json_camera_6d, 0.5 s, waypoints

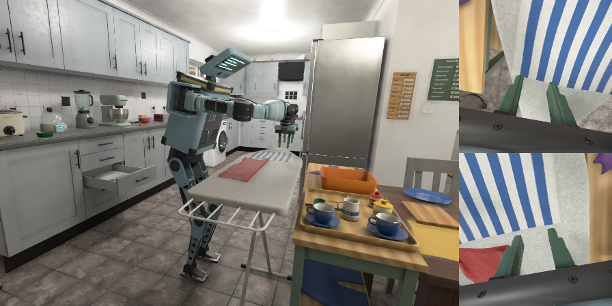R 317 -42 1408, -4 98 21, 94 11 -32, 36. L 389 -79 1594, -4 98 21, -94 -11 32, 36. Base. Camera 1207, 3 -98 -20
{"right": {"position": [0.317, -0.042, 1.408], "rotation": [0.334, -0.189, 0.923, 0.942, 0.109, -0.318], "gripper": 0.036}, "left": {"position": [0.389, -0.079, 1.594], "rotation": [-0.331, 0.189, -0.924, -0.943, -0.105, 0.316], "gripper": 0.036}, "base": [0.000, 0.000, 0.000]}

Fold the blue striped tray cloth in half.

{"right": {"position": [0.356, 0.019, 1.423], "rotation": [0.334, -0.189, 0.923, 0.942, 0.109, -0.318], "gripper": 0.036}, "left": {"position": [0.415, -0.012, 1.576], "rotation": [-0.342, 0.189, -0.921, -0.940, -0.089, 0.331], "gripper": 0.036}, "base": [0.000, 0.000, 0.000]}
